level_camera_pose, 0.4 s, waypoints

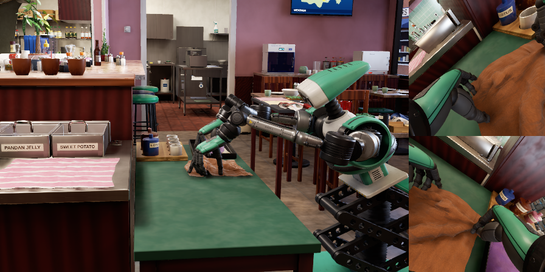R 20 395 1765, 0 99 -12, -99 -2 -13, 0, tips 11 54 121, 21 43 123, 3 64 125, -12 49 121, -27 50 109. L 10 416 1582, -4 100 6, 100 4 0, 71, tips 14 6 124, 21 -102 125, 4 -58 126, -12 -48 122, -27 -50 109. Base. Camera 432, 0 18 98, 100 -2 0
R505599691500599488401498487000t500500500i500500500m500500500r500500500l500500500 L502604646496600506600504500071t500500500i500500500m500500500r500500500l500500500 B500500500

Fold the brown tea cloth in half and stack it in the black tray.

Rt509526485i497484491m501490496 L502605645496600506600504500027t502461499i500518503m501510495r500473500l500472500
